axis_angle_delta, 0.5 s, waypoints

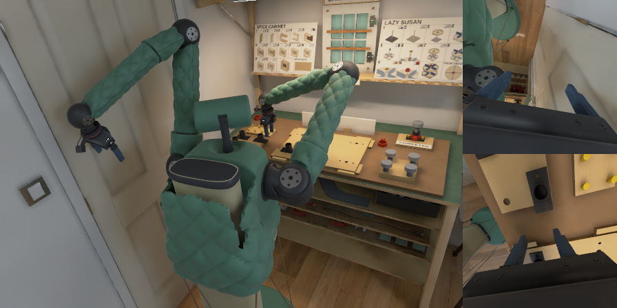R 706 95 114, -1 0 -100, 99 -12 -1, 52. L -119 426 426, 32 12 -94, 6 99 15, 110. Base. Camera -825 -530 991, 74 44 -51, 43 -89 -14

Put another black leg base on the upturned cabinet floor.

right position: 2.8 7.2 -1.0; rotation: 0.68 -0.73 -0.04 0.3
left position: 0.0 0.0 0.0
base: 0.0 0.0 0.0
